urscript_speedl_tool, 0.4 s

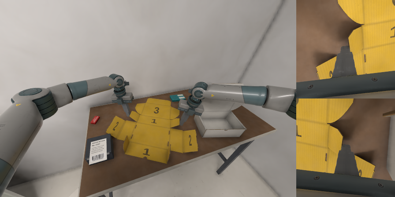R 211 569 480, -17 98 4, 96 18 -22, 0. L -134 569 556, 17 98 -4, 96 -18 -22, 0. Base. Camera 616, 0 61 79, 100 0 0

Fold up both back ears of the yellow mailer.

speedl(in_tool([0.002, -0.081, -0.020, 0.50, -0.01, 0.00]), a=5) # right
rq_move(255) # right
speedl(in_tool([0.000, 0.081, -0.021, -0.50, 0.00, 0.00]), a=5) # left
rq_move(255) # left
set_base([0.000, 0.000, 0.000])
